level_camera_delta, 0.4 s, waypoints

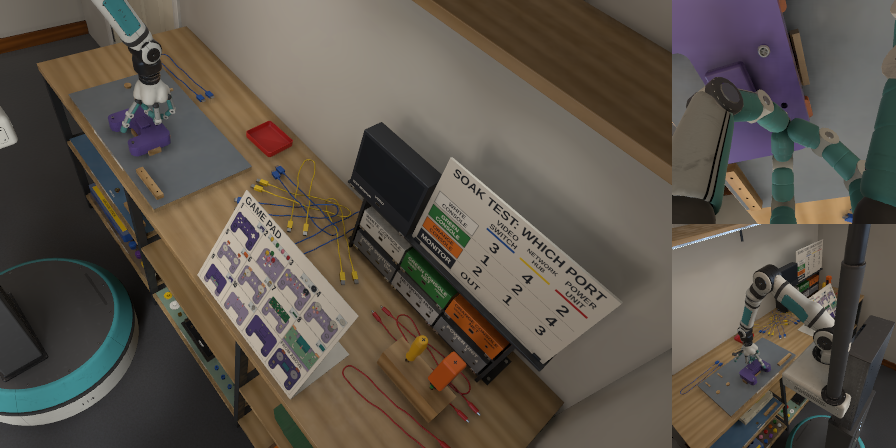R -391 1095 1214, 0 100 0, 87 0 -49, 3, tips 0 -9 132, 102 -33 138, 7 8 133, -7 7 133, -101 -32 138. Base. Camera 1983, 13 78 62, 99 -17 0

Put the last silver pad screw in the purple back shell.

R500504499500500500497t500502498i500500500m498498498r503498498l500500500 B500500500
